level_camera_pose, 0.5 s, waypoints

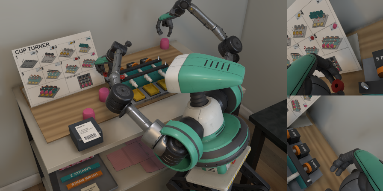R 107 792 1589, 0 100 0, -83 0 56, 35, tips 15 22 125, 24 72 126, 6 72 125, -10 40 66, -21 39 59. L -207 937 1424, -4 100 3, 82 5 -57, 20, tips 15 -27 124, 24 -62 125, 6 -62 125, -10 -41 57, -21 -41 52. Base. Camera 1064, 0 61 80, 100 1 0
R527698647500600500417500556035t500500500i500500500m500500500r500500500l500500500 L448734606496600503582505443020t500500500i500500500m500500500r500500500l500500500 B500500500

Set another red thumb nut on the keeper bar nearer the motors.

Rl499500499 L461727613497600503572504431005t501485496i498508498m501507498r499498498
